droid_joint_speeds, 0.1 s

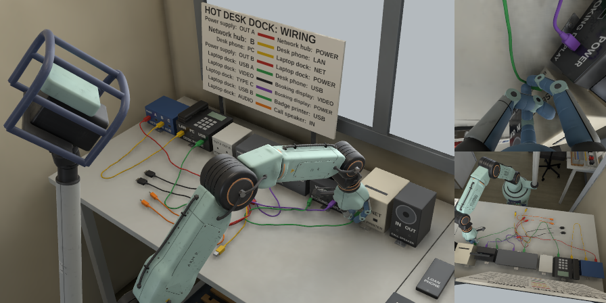R joints 18 25 73 11 55 -22, 622 -165 45, 27 0 -96, 96 0 27, 15, tips 0 29 102, 8 -3 145, -8 -4 144. Torso joints 41. Base. Camera -501 -759 1179, 59 56 -58, 65 -76 -7

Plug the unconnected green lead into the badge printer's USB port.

[0.00, 0.02, -0.03, 0.00, 0.02, 0.00, 0.76, 0.000, 0.000, 0.000, 0.012, 0.058, 0.003, -0.017, 0.049, 0.009, 0.000, 0.000, 0.000, 0.00]
